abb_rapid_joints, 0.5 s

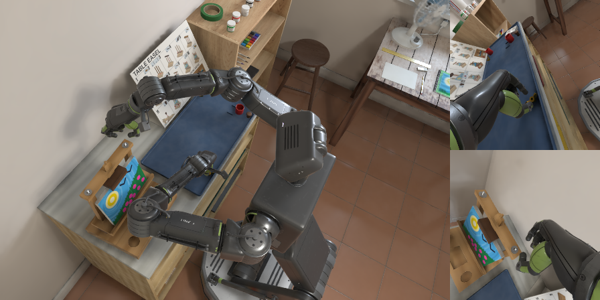R joints 115 -6 -83 52 91 -75 27, 550 142 370, 0 0 -100, 82 57 0, 17, tips 17 24 107, 17 70 108, 6 44 74, -10 40 66, -21 39 60. L joints 90 20 -111 115 64 -35 26, 340 -70 37, 0 -1 -100, -17 99 -1, 10, tips 15 -29 124, 15 -65 126, 7 -44 74, -10 -40 66, -22 -39 60. Torso joints 421. Base. Camera 46 554 1276, 19 -51 -84, -87 -49 10
T_ROB_R: MoveAbsJ [114.7,-5.7,-83.3,52.5,90.9,-74.7,27.4], vmax, fine, tool0;
T_ROB_R: g_MoveTo 17.4;
T_ROB_R: Set_thumb [16.9,24.3,106.5];
T_ROB_R: Set_index [17.0,69.8,107.9];
T_ROB_R: Set_middle [6.3,43.5,74.2];
T_ROB_R: Set_ring [-10.0,40.2,65.9];
T_ROB_R: Set_little [-21.0,39.2,59.6];
T_ROB_L: MoveAbsJ [90.0,20.3,-111.4,114.7,64.3,-35.4,26.2], vmax, fine, tool0;
T_ROB_L: g_MoveTo 9.9;
T_ROB_L: Set_thumb [15.1,-29.2,124.2];
T_ROB_L: Set_index [15.0,-64.5,125.5];
T_ROB_L: Set_middle [6.5,-43.6,74.4];
T_ROB_L: Set_ring [-9.7,-39.9,65.8];
T_ROB_L: Set_little [-21.5,-39.0,59.6];
Set_torso [421.0];
Set_base [0.0,0.0,0.0];

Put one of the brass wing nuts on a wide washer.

T_ROB_R: MoveAbsJ [114.6,-5.8,-83.3,52.3,90.9,-74.7,27.2], vmax, fine, tool0;
T_ROB_R: g_MoveTo 17.2;
T_ROB_R: Set_thumb [16.8,24.1,106.6];
T_ROB_R: Set_index [16.9,69.1,108.2];
T_ROB_R: Set_middle [6.3,43.6,73.6];
T_ROB_R: Set_ring [-10.1,40.3,65.3];
T_ROB_R: Set_little [-20.7,39.3,59.8];
T_ROB_L: MoveAbsJ [87.0,20.1,-112.0,114.0,60.3,-35.2,27.5], vmax, fine, tool0;
T_ROB_L: g_MoveTo 10.2;
T_ROB_L: Set_thumb [15.0,-29.0,124.2];
T_ROB_L: Set_index [15.5,-65.1,125.6];
T_ROB_L: Set_ring [-9.5,-39.9,65.9];
T_ROB_L: Set_little [-21.3,-39.0,59.7];
Set_base [0.0,-0.2,0.0];
